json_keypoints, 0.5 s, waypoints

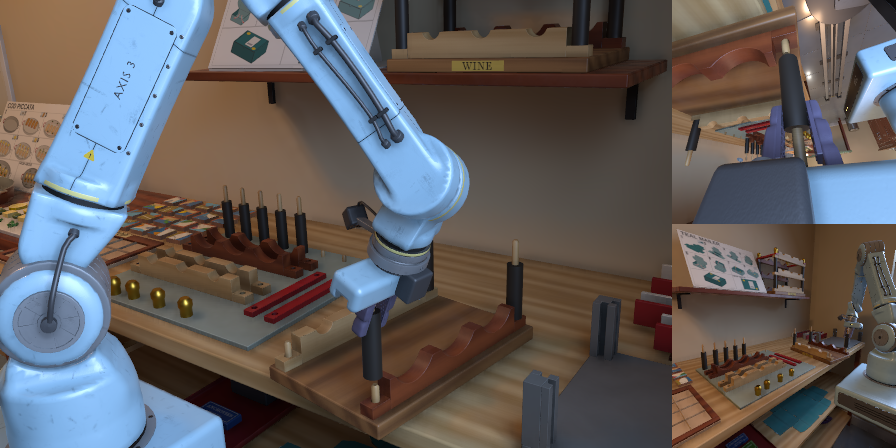R 325 -237 145, 5 37 -93, -99 16 1, 22. Camera -258 -655 492, 74 60 -30, 61 -79 -6
{"arm": {"points": [318.9, -281.4, 256.5, 345.9, -240.2, 145.1, 304.6, -233.6, 145.4]}}

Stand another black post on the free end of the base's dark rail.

{"arm": {"points": [315.7, -284.7, 251.1, 332.9, -241.3, 140.1, 313.2, -238.2, 140.0]}}
